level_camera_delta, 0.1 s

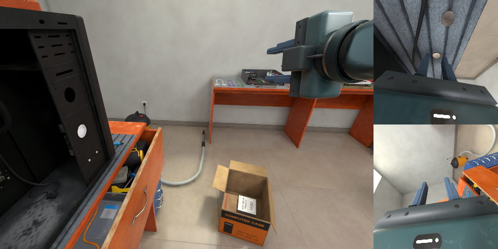R 174 61 363, -19 25 95, 4 97 -25, 41. L -592 397 278, 10 93 35, -95 -2 32, 30. Base. Head 0 29. Camera 1360, 0 48 88, 100 0 0

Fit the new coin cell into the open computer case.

R500500500 L500493498490500503500
